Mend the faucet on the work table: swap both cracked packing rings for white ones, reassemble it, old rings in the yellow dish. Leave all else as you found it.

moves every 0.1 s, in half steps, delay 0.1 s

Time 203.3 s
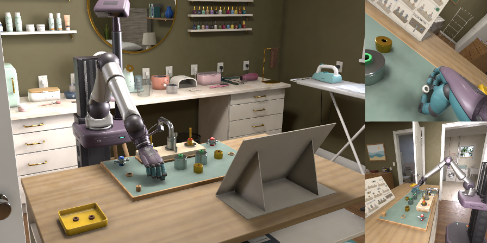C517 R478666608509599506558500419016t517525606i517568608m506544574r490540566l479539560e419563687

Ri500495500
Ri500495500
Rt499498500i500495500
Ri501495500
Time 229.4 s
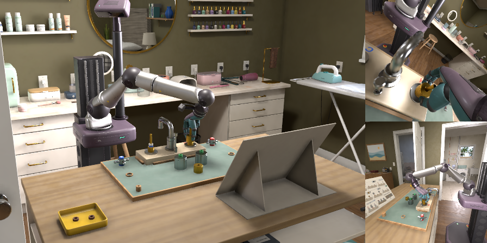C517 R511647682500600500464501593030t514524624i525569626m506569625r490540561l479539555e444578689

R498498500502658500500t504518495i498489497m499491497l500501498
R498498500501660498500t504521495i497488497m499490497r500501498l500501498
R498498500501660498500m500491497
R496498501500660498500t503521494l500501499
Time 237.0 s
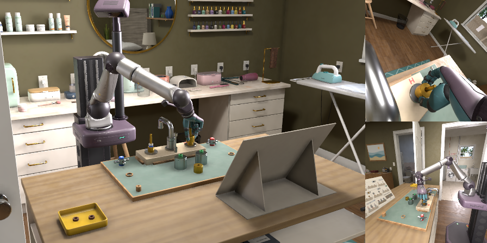C517 R512647683499600499559501580030t514523624i525568626m506567625r491540558l479540553e425561693

R496498499500652498500t503521495i498489497m500493498r499501499l500501499
R496500499500636498500
R496500501500620498500
R496500501500608498500t504521495r500501499l500501499
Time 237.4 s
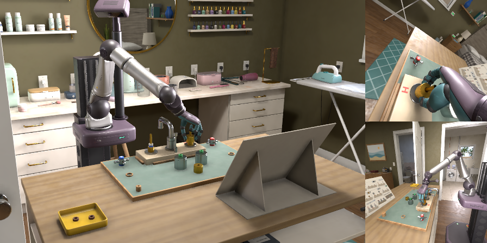C517 R511647682499600500599501514030t514523624i524568626m506567625r490542557l479541552e418549710

R496500501500598498500
R497500503498592499500
R497500503498588499500e545500610
R497500503498588500500
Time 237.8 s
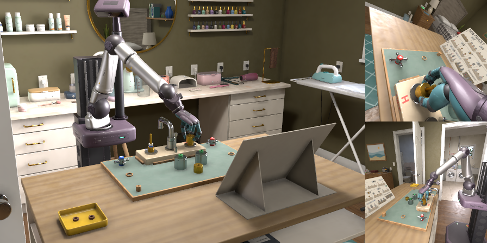C517 R511647682500600501594501466030t514523624i525568626m506568625r490542556l478542551e421546726

R499500502498592500500e556518607
R499500502498594500500
R499500502498606500500
R499498502498622500500
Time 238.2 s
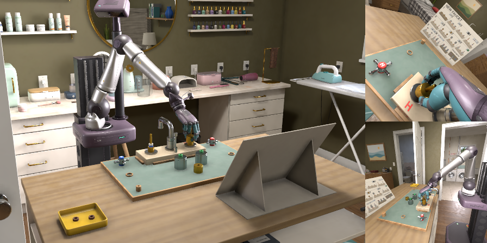C517 R511647682500600501565501424030t514524624i525568626m506568625r490542556l478542551e429547742

R499498502497640503500
R499498502497650503500
R499498502497656503500
R499498502499658502500
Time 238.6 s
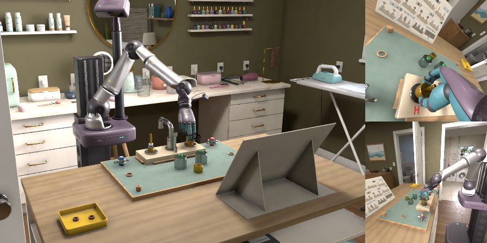C517 R511647682501600501504501400030t514523624i525568626m506568625r490542556l478542551e442557757

R500500502499658502500t505521495i498488497r500501500
R500500502500658502500
R501500504500658502500
R501500504502658501500
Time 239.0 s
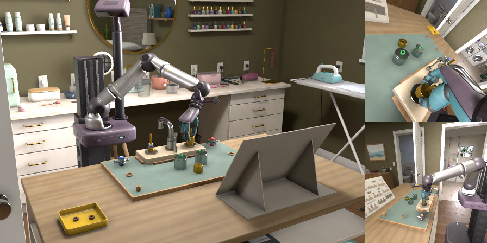C517 R511647682502600500430501429030t513523624i524567626m506568625r490543556l478542551e460573757

R500500502503638503500t504511498i499493499m500496499
R499500502503594503500t500501500i500499500m500499500
R499500502503548503500t500497500i500501500m500501500
R499500502t501495500i500503500m500503500
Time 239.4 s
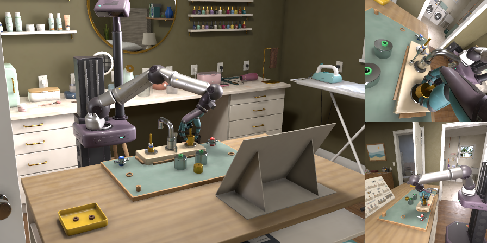C517 R511647682501600499400501494031t513523624i525569626m506569625r490543556l478542551e470585742

R499500502502484501500t502491500i499509499m500507499r500499502l500499501
R499498502502436500500t502494500i499510499m500508500r500498503l500499504e487480555
R497498503500392500500t501497500i499506499m500505500r500497505l500499503
R497496503500362500500i500501500r500499506l501499505
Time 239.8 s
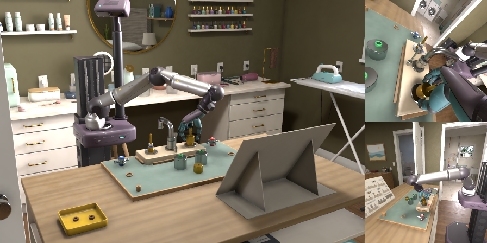C517 R511647682501600500400501494046t514515624i524577625m506576625r490542558l478541552e470585741

R497496503498348500500t501501500r500499505l500500503
R496496501497344503500r500500504l500500503
R497496503497342503500l500500502
R497498505497340503500r500500502
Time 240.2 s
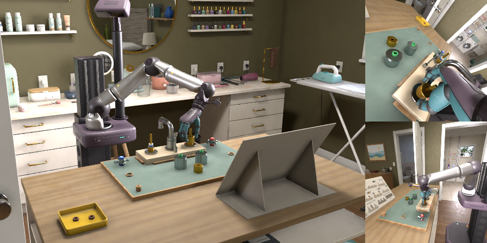C517 R511647682502600501429502430047t515516624i524578625m506578625r490540564l478540557e461574757

R497498505498340500500
R497500505498340500500l501500501
R497500505498348499500
R497498505498364499500l500499501
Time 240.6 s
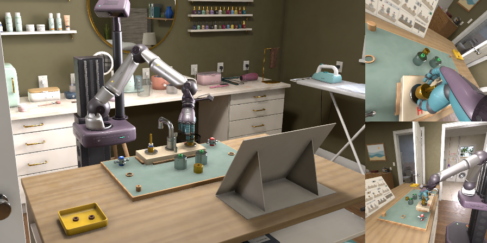C517 R511647682500600501503501400047t515516624i524578625m506578625r490540566l478540558e444558758

R497496505498380499500l500499501
R499494504497392497500
R499494502497400497500e433472389
R498492500497406497500e442482393
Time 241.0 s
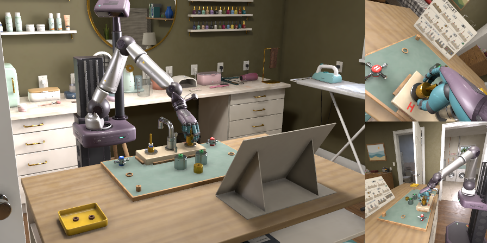C517 R511648683499600501564502423047t515516624i524578625m506578625r490540566l479539560e429548742

R498492499497410497500e452492401
R498492499500410498500e457500397
R500492498500406498500e464510391
R500492500501400498500e472518390
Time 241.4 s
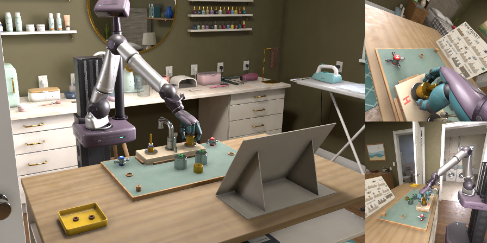C517 R511648683499600500592501461047t515516624i524578625m506578625r490540566l479539560e422546727

R500494500501390496500
R500494500501372496500
R500494500501358496500
R500494500503348497500
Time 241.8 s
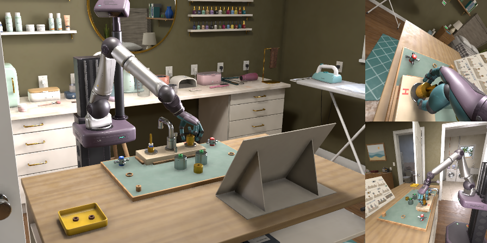C517 R511648683499600499599502514047t515516624i524578625m506578625r490540566l479539560e419549711

R498494499504344499500
R495496497502342500500
R493498498502342500500e593604429
R493500498500342502500
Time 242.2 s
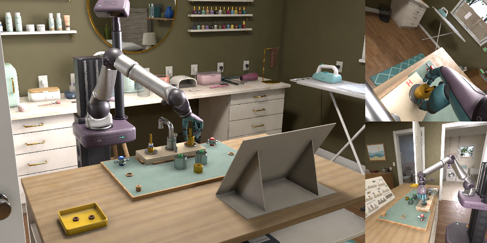C517 R512647683500600499559501580047t515516624i524578625m506578625r490540566l479539560e425560694

R493500498500342502500t500505500i500495500m500495500
R496500499500342502500
R496498499501366504500i500495500m500495500
R496498501501410504500t500504500i500495500m500495500
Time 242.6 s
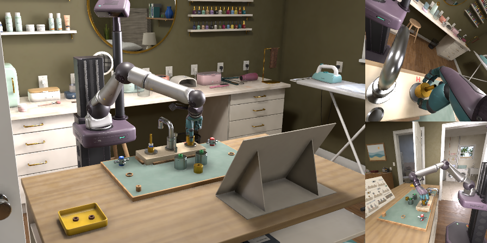C517 R512647683502600499492501600042t515518624i524575625m506575625r490540566l479539560e440575688

Ri500495500m500495500
Rt500504500i500495500m500495500
Rt500499500i499499500m501500500
Rt500508499i499496499m500497499r500500499l500500499
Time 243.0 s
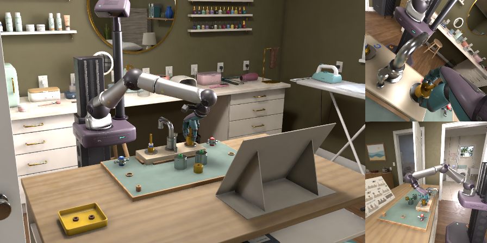C517 R511647683501600500446500584033t515522624i524570626m506569626r490540566l479539560e447581690

Rt501516496i499492498m500493497r500500497l501500497
R498498499498524500500t502522494i499489497m499490496
R498498500498564500500i499489497r500500497l501501497
R496498501500606500500t502521495i499488497m500489497r500500497l501500497
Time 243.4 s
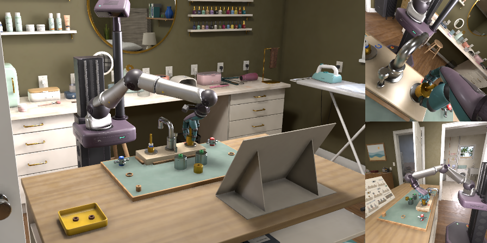C517 R511647683500600500447500585030t515524624i524570625m506569625r490540564l479539557e448581690

R496498501500632498500r500500497
R496498501501646498500t502521494r500500497l500500498e399410509
R496498501502652500500
R498498500502654500500t504522494r500500497l500500498
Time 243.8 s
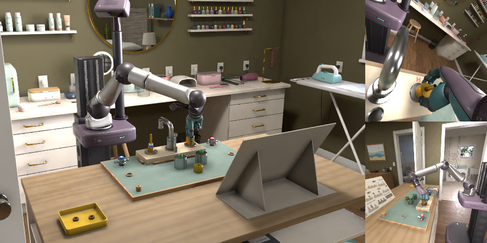C517 R511647683500600499501501600030t514524624i525569625m506568625r491540560l479539554e436572688

R498498500502654500500
R496498501501654498500t504522494r499501498l500501498
R496498501501654498500
R496498501500650498500
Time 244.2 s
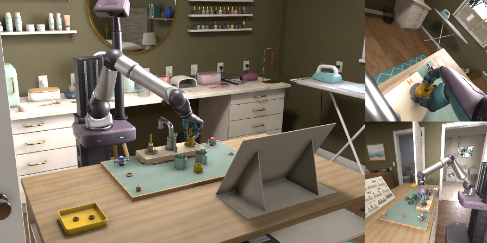C517 R512647682499600500572501570030t514523624i525568625m507567625r490540558l479540552e423558696

R496500501500642498500t504522494m499491497r500501499l500501499
R496500501500632498500
R496500501500618498500
R497498503499604496500t505522494r500502499l500501500
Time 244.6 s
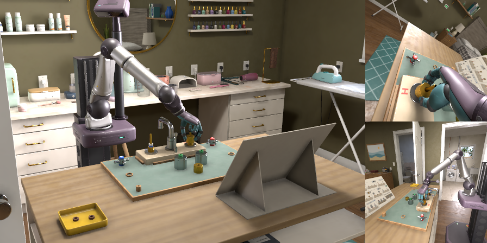C517 R511647682499600500600501502030t514523624i524568625m506568625r490541557l478541551e418548713

R497498503499592496500
R497498505500588498500e540500609
R499498504500586498500
R499500504500588500500e552516606
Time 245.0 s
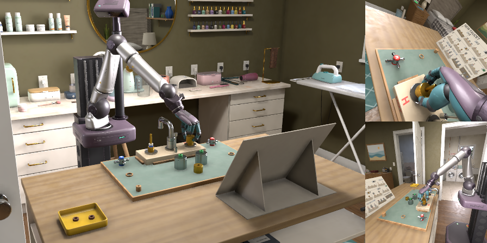C517 R511647682500600500590501457030t515523624i524568625m506568625r490543556l478542551e423546730

R499500502498594500500
R499500502498610500500
R499498502496628501500
R499498502496642501500
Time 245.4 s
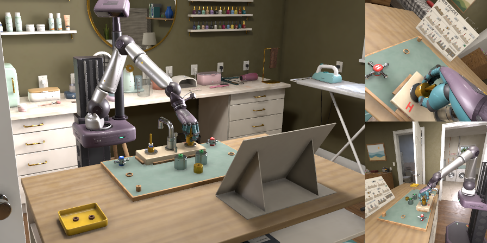C517 R511647682500600502562502422030t515523624i524569625m506568625r490543556l478542551e431549746

R500498502496648501500
R500498502496652501500
R500498502496652501500
R500498502498652500500
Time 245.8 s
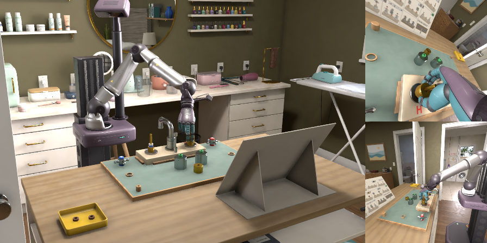C517 R511647682500600501487501401030t514523624i524568625m506567625r490543556l478542551e447561760

R500498502498652500500
R499498502500652500500
R499500502500642502500t510522494m500489496
R499498502502606501500
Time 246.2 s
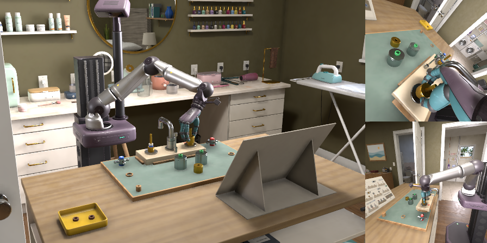C517 R511647682501600500427501432030t510524624i525567625m506569626r490543556l478542551e463577756

R499498502t515522494i497491497
Rt514522494i497492498m499487495
hold
hold
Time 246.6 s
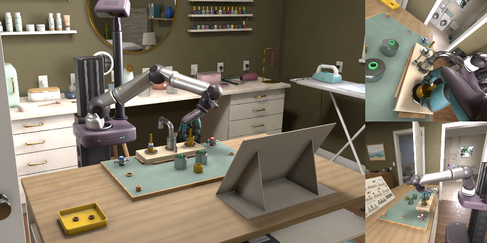C517 R511647682501600500402500479029t510524624i525567625m507570626r490543556l478542551e469584746

Rt515521494i497491497
R497498503500508500500
R497498503500528500500
R497498503500546500500
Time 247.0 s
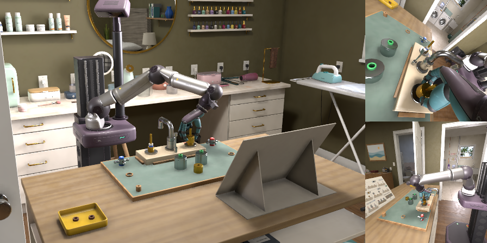C517 R511647682500600500402500480029t512524624i525567625m506570626r490543556l478542551e469585746

R497498503500544500500
hold
hold
hold
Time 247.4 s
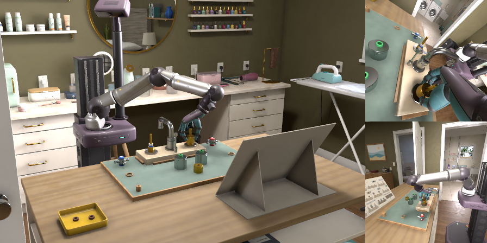C517 R511647682500600499400500497029t512524624i525567625m506570626r490543556l478542551e471587741

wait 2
Rt510515497i497493499m499490497
Rt503504499i499498499m500497499
Rt500499500i500501500m500501500
Rt500497500i500503500m500504500
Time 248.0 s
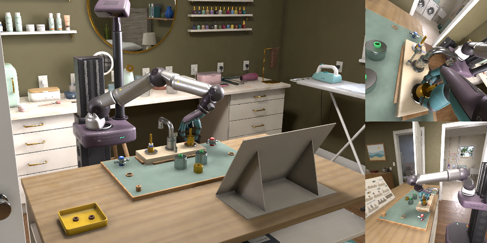C517 R511647682500600499400500500030t512524624i525568625m506570626r490543556l478542551e471587741

Rt500495500i500505500m500506500
Rt502492500i499509500m500508500r500499502l500500503
Rt502494500m500505500r500498506l501498505
Rt502497500i499504500r500498504l501497506
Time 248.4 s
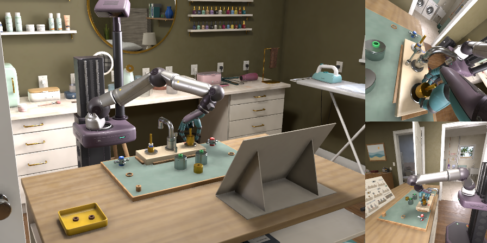C517 R511647682500600499400500502042t512519624i525574625m506576626r490543556l478542552e471587741

Ri499500500r500497504l500499503
Rt501500500r500498503l500500502
R498494500500496500500r500499503l500500502
R498474500500482500500l501499503
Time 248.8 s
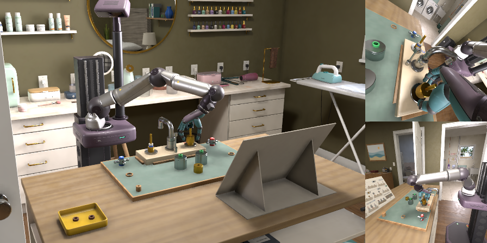C517 R511647682500600499400500502048t514515624i524578625m506578626r490539562l478540557e471587740

R498446500500462500500r500500502
R499408496500432500500r500501502
R502390483500408500500t501493500i500508500m500507499
R514408441500388500500t501492500i500509500m500508499
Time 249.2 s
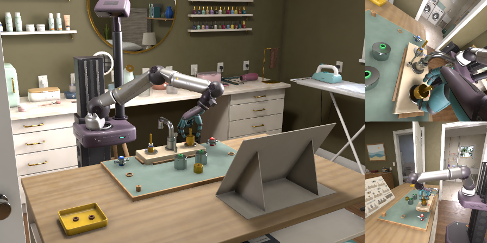C517 R512642682500600500401500487048t514515624i524578625m506578626r490539565l479539560e469584743

R530442398500380500500m500507500
R541474362498376500500
R546496348498376500500e486478460
R543524353496384501500
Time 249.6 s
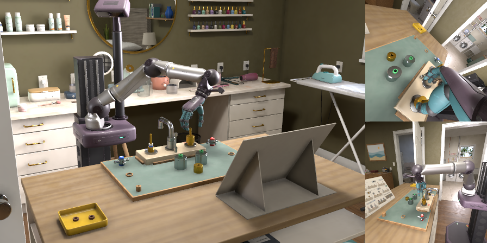C517 R515631671501600501425501434064t515508624i524586625m506586625r490540566l479539560e463575745

R537552371496398501500
R528570406496426499500
R516574442498456499500
R506556474
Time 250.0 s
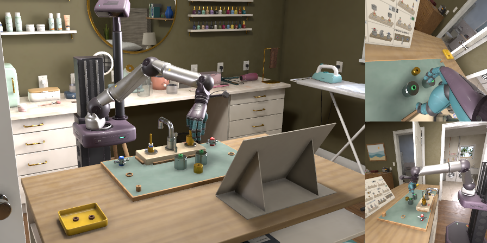C517 R521634652499600501467500406064t515508624i524586625m506587626r490540566l479539560e462574738

R502532491500492498500
hold
R498504499
hold
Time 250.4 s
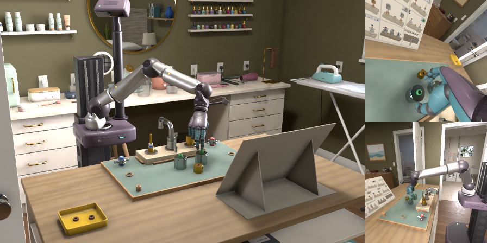C517 R523642647500600500480500402064t515508624i524586625m506587626r490540566l479539560e463575736

hold
hold
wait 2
R496522501
R496544501t500507500i500494500m500495499
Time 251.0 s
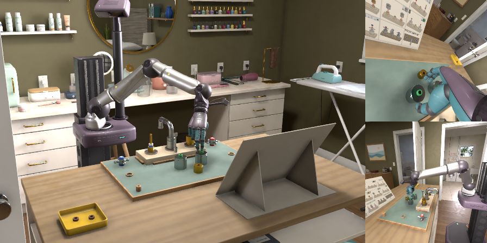C517 R523643647500600500480500402064t515508624i524586625m506587626r490540566l479539560e463575736

R497566503m500495499
R499568502m500495500
R499552502t499504500i500495500m500496500
Rt499504500i500495500m500496500
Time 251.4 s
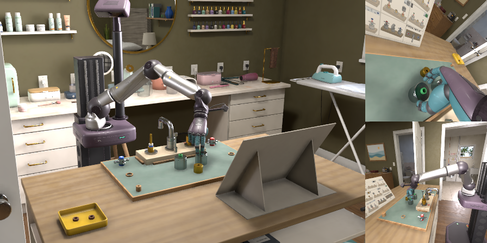C517 R523649647500600500480500402054t516513624i524581625m506582625r490540566l479539560e465577736

Rt500499500i500495500m500495500
Ri499500500m500496500
Rm500496500
Rt500504500i500498500m500499500
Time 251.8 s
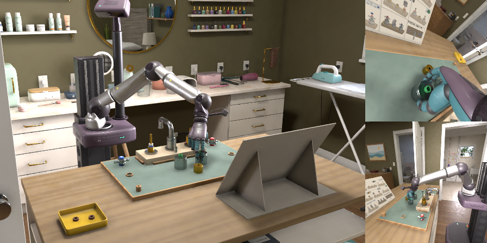C517 R523655647500600500480500402049t515514624i524577625m506578625r490540566l479539560e466579736

Rt501512499i500494499m500497499r500501498l500500498
Rt501518498i500491499m500493498r500500497
Rt501519497i499491499m500492498l501500497
Rt501519497i499490499m500491498r500500497
Ri499489498r500500497l501501497
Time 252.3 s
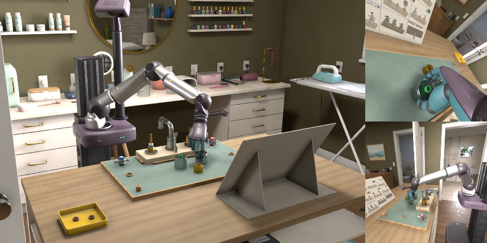C517 R523655647500600500480500402045t515516624i524576625m506576625r490540563l479539558e466579736

Rm500491498r500500497
R496494501r500500497l500500498
R496474501t502519497r500500497l500500498
R495446505
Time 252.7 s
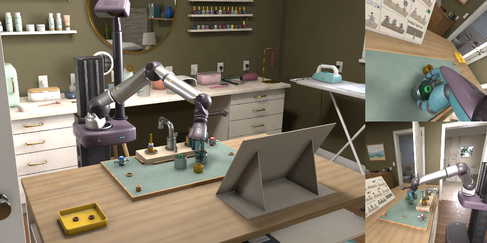C517 R523655647500600500480500402045t515516624i524576625m506575625r491540560l479540555e466579736

R493410512r499501498l500501498
R490382525
R484372543
R477374564r500501499l500501499
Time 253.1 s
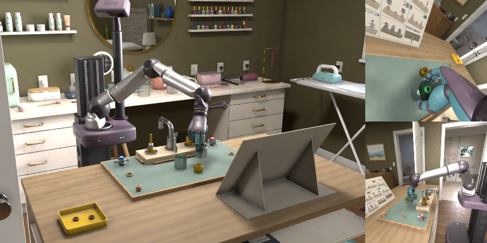C517 R522645648500600500480500402045t515516624i524576625m506575625r490541557l479541552e463574737

R469390588
R462410609
R457436624r500502499
R455458631
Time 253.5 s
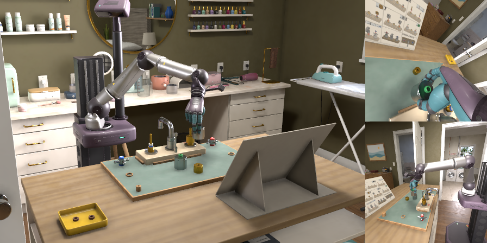C517 R519629657500600500480500402045t515516624i524576625m506575625r490541557l478541552e454565745

R458478620e432460575
R464490602e444472562
R474496569
hold
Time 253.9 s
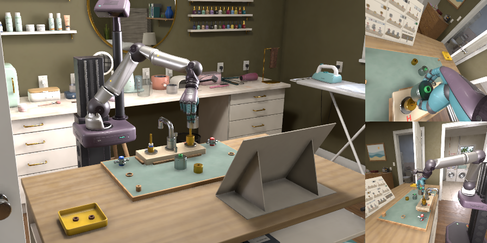C517 R513623676500600500480500402045t515516624i524576625m506575625r490543556l478542551e443558757

hold
hold
hold
hold
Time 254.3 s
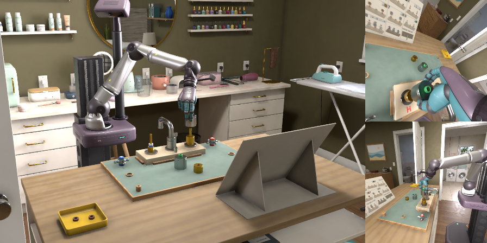C517 R511622682500600500480500402045t515516624i524576625m506575625r490543556l478542551e441556759

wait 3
R496508501
R496520499
R496540499
R498556500
R498564500
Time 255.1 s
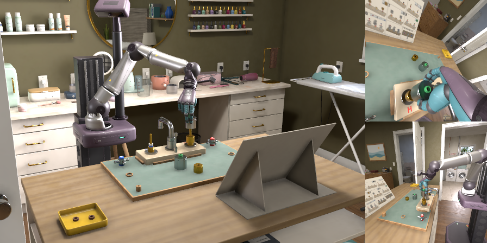C517 R511626682500600500480500402045t515516624i524576625m506575625r490543556l478542551e441557759

R498562500
R496548501
R496534501
R496522501
